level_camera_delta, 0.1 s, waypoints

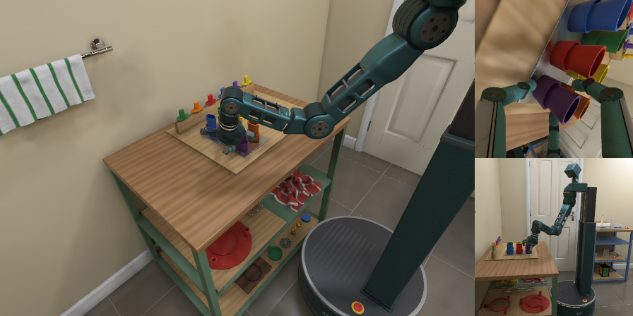R -35 607 827, 19 75 64, 55 -62 56, 68, tips 0 -42 152, 37 21 152, -37 21 152. Base. Camera 679, -4 65 76, 100 6 0

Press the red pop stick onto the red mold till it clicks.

R500490500500500500501t500501500i499500501m500500500 B500500500
